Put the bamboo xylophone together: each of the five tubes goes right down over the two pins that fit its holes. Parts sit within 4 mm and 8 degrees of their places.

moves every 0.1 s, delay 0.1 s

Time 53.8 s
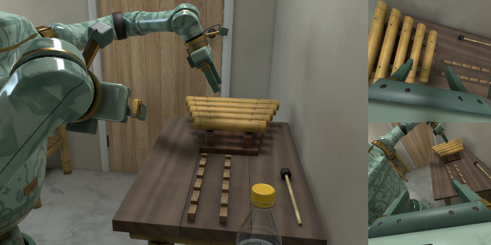C520 R467545393506544590599508490110e416571320 L525570519546589494486500401080e443529567

hold
hold
hold
hold
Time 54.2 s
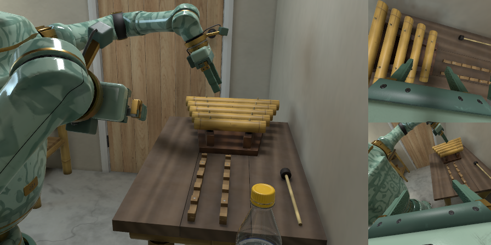C520 R467545393506544590599508490110e416571320 L525570519546589494486500401080e444529567

done
